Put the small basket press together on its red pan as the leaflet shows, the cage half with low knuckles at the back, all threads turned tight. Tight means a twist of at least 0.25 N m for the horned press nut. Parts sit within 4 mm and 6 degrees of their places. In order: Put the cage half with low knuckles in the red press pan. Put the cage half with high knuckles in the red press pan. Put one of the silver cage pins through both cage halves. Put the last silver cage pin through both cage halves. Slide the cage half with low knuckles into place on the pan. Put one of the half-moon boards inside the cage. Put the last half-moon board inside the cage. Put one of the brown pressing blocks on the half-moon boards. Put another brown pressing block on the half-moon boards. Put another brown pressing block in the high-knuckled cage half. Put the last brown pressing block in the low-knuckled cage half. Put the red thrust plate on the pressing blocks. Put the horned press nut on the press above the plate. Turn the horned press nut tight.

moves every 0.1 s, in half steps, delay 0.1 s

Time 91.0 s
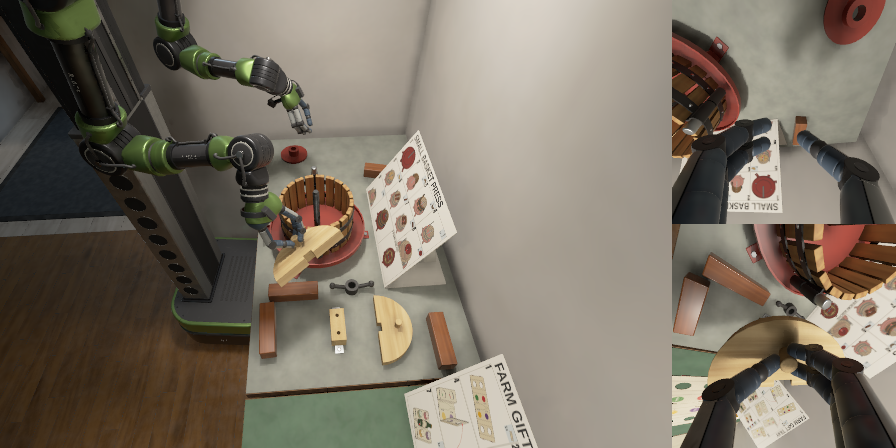C551 R471669376554584497554468578006t500489644i512512646m488512646e365627409 L475676496541591491522500598027t500523645i512478646m488478646e374627527

R470474581491428496500
R475470589489430500500
R480464598488432508500
R488458605484436517500
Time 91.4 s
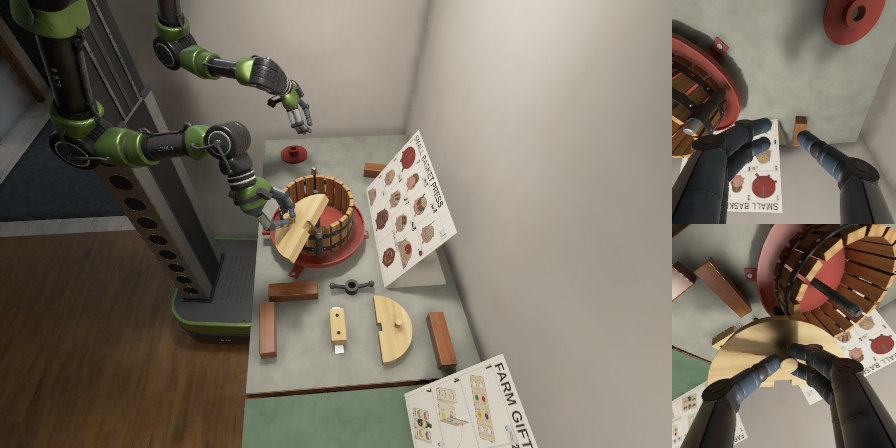C551 R467665391552584516516473595006t500489644i512512646m488512646e355623405 L475676496541591491522500598027t500523645i512478646m488478646e374627527

R497454609483444532500
R506458608482452545500t500529483i500475487
R511488606482462551500
R513526598484468550500
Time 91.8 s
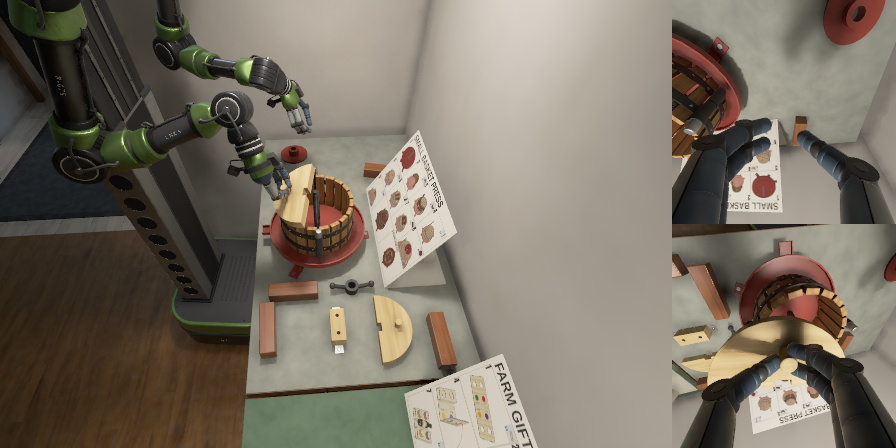C551 R466658410528594520487483598006t500489644i512512646m488512646e371628397 L475676496541591491522500598027t500523645i512478646m488478646e374627527

R508562572489478539500
R504580543495488524500
R500572517
R498550506500498504500
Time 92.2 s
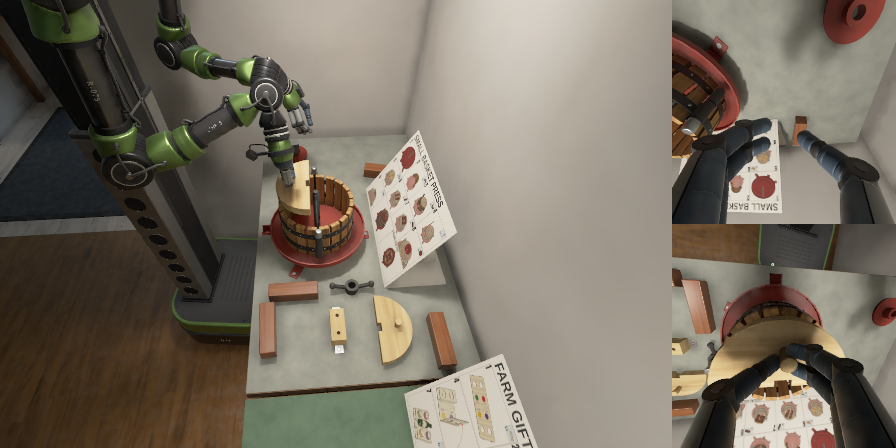C551 R467669421504599515478486597006t500489644i512512646m488512646e382630399 L476676496541591491522500598027t500523645i512478646m488478646e374627527

R496526500
R498512499
hold
hold
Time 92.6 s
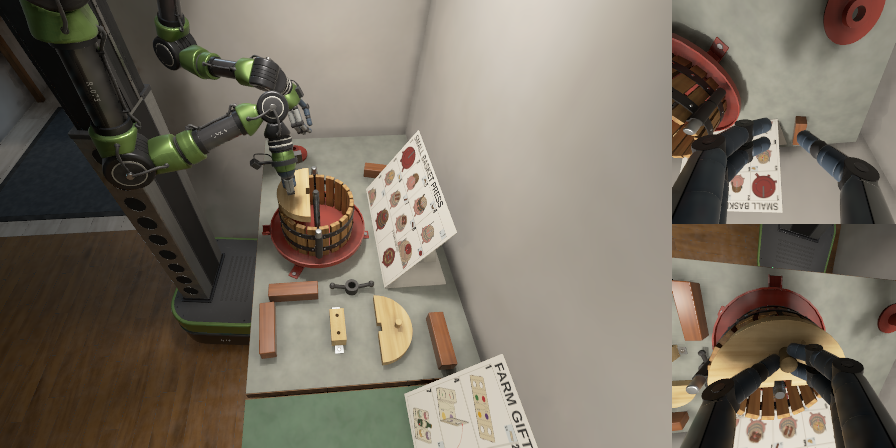C551 R467674422503599516478485596006t500489644i512512646m488512646e382630399 L475676496541591491522500598027t500523645i512478646m488478646e374627527

hold
R498498499501500498500
hold
hold
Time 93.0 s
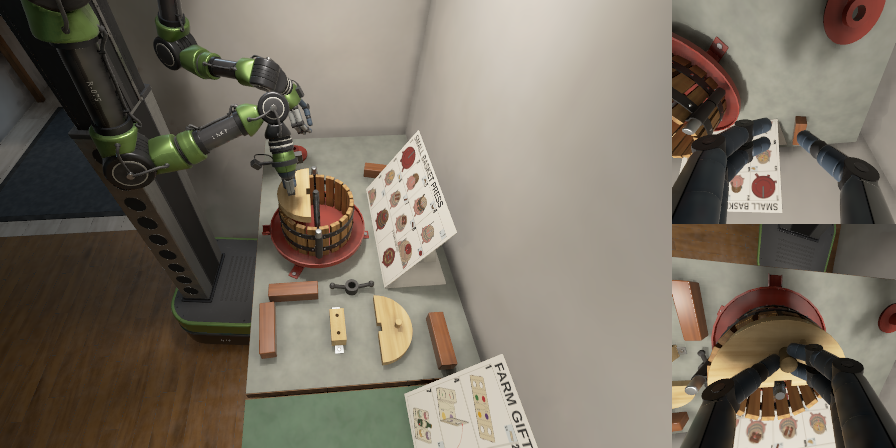C551 R467675422503599516478485596006t500489644i512512646m488512646e382630399 L476676496541591491522500598027t500523645i512478646m488478646e374627527

R504498500500500500500
R511500500497500501500
R517506500497500503500
R520512499495500502500t500528484i500474486m500472485
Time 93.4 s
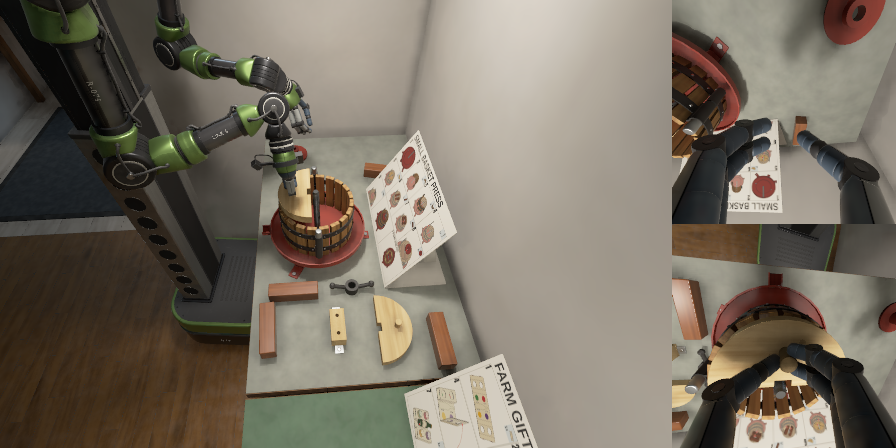C551 R468675421503599515478486596006t500489644i512512646m488512646e384630400 L475676496541591491522500598027t500523645i512478646m488478646e374627527

R515518500
R506526500
R498538499
R496548499
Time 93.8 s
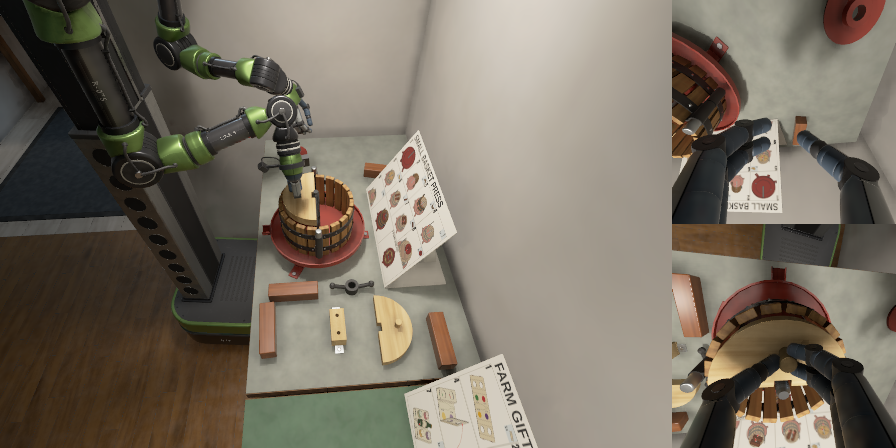C551 R471679421502599513478488597006t500489644i512512646m488512646e386631400 L476676496541591491522500598027t500523645i512478646m488478646e374627527

R496562499
R498570499
R498574499
R497574501
